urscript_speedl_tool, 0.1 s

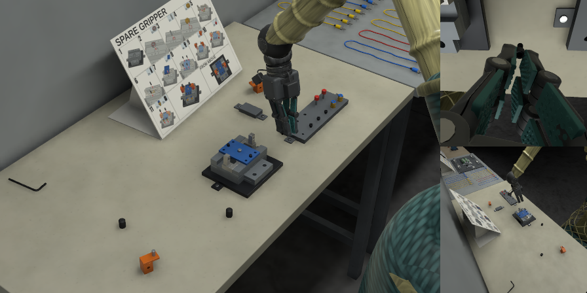R 175 1072 1411, 16 96 -24, 82 0 57, 8. Base. Camera 1164, 0 63 78, 100 0 0

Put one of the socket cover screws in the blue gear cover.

speedl(in_tool([-0.012, -0.164, -0.058, -0.47, 0.01, -1.53]), a=5)
rq_move(255)
set_base([0.000, 0.000, 0.00])
